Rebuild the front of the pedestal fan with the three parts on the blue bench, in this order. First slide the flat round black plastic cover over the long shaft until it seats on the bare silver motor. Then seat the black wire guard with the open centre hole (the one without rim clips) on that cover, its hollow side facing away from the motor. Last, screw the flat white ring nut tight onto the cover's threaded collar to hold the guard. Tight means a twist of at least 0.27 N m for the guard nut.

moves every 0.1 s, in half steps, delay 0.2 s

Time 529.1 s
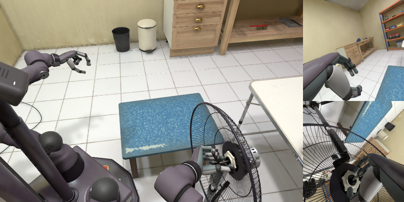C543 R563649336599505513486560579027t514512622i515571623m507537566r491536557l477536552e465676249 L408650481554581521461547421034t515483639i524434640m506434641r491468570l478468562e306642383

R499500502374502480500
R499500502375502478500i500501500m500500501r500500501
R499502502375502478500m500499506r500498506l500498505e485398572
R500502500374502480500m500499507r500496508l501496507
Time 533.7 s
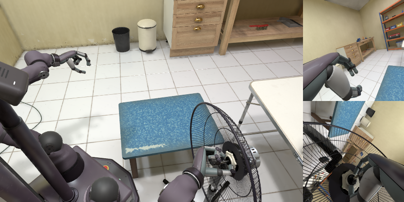C543 R564649337598507517482518597020t514517622i516565623m507538566r491537557l477535552e466686247 L408650481555581521461547421034t515483639i524434640m506434641r491468570l478468562e306642383

R498506499492500498500t501503499i500497499
R496506500475500495500t500499500i500501500
R496506500452502491500t498497500i500503500
R497502501421502485500t500494500i500505500
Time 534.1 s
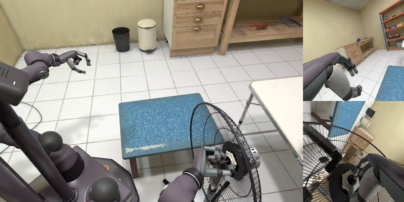C543 R564649337598507517482519596020t514517622i515565623m507538566r491537557l477535552e466686247 L408650481554581521461547421034t515483639i524434640m506434641r491468570l478468562e306642383

R497500501396500481500t500496500i500505500m500497505r500498505l501498505
R499500502381500479500t502499500m500498506r500496508e490368542
R499502502375500478500m500498512r500496508l501498506
R499500502375502478500t501501499m500499510r500499506l500499506
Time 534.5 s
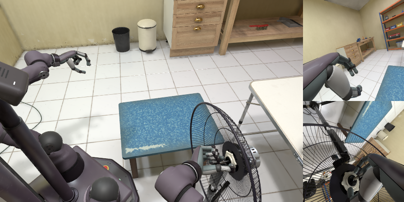C543 R563649336599505514486560579026t514512622i515571623m507536568r491535560l477534554e464675249 L408650481554581521461547421034t515483639i524434640m506434641r491468570l478468562e306642383

R500500500375502478500m500500509r500499505l500499505
R500500500374502480500m500501505e483386571
R502500501374502480500m500501501
R501500503375502478500m500500499l500500501
